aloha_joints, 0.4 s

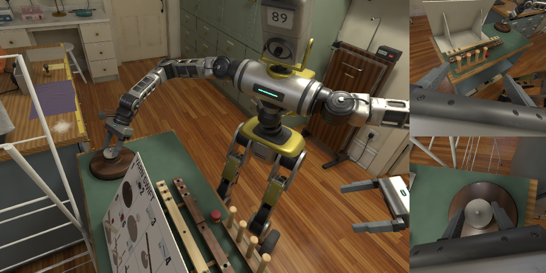R joints 23 74 -31 100 -119 52 23, 502 -442 89, 58 -1 -81, -2 -100 0, 55. L joints 60 110 -64 109 -22 63 -85, 351 365 285, 41 -77 -49, -90 -43 -7, 110. Torso joints 407. Base. Camera 873 289 783, -63 -45 -63, -62 79 5
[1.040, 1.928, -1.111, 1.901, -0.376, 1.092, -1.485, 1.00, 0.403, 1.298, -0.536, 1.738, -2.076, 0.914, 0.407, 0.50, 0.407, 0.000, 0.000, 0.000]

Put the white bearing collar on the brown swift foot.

[1.040, 1.928, -1.111, 1.901, -0.376, 1.092, -1.485, 1.00, 0.387, 1.286, -0.545, 1.724, -2.092, 0.889, 0.408, 0.41, 0.407, 0.000, 0.000, 0.000]
